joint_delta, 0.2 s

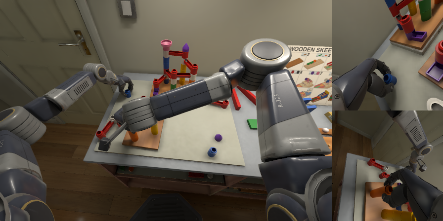R joints 1 99 -101 104 58 -65 67, 388 124 942, 10 -7 -99, 70 71 2, 22, tips 14 29 124, 23 65 125, 6 68 125, -10 43 56, -22 42 51. L joints 33 76 -85 54 83 -49 -13, 679 191 860, 0 0 -100, -86 50 0, 26, tips 16 -29 123, 24 -69 125, 6 -70 124, -10 -40 65, -22 -39 59. Torso joints 543. Base. Camera 108 -3 1398, 62 -3 -78, -5 -100 0

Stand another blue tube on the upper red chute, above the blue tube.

R500495494498498503500485t504528489i498486496m500487495r500500500l500499500 L499500501498501499499483t502476492i498513497m500512496r500500497l501500497
